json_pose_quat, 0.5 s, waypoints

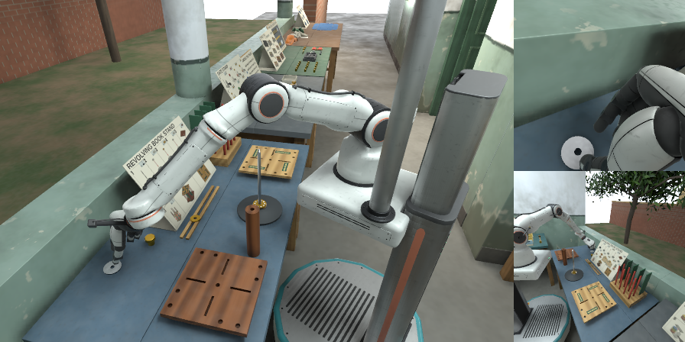R 564 623 63, 16 33 -93, 90 -43 0, 21, tips 21 37 176, 22 96 178, 9 62 105, -14 57 94, -30 56 84. Base. Camera -226 872 816, 53 -64 -55, -78 -63 -1
{"arm": {"position": [0.564, 0.623, 0.063], "rotation": [0.100, -0.830, -0.526, -0.158], "gripper": 0.021, "thumb": [0.021, 0.037, 0.176], "index": [0.022, 0.096, 0.178], "middle": [0.009, 0.062, 0.105], "ring": [-0.014, 0.057, 0.094], "little": [-0.030, 0.056, 0.084]}, "base": [0.000, 0.000, 0.000]}

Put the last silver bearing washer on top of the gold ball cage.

{"arm": {"position": [0.574, 0.643, 0.022], "rotation": [0.106, -0.829, -0.525, -0.161], "gripper": 0.020}}
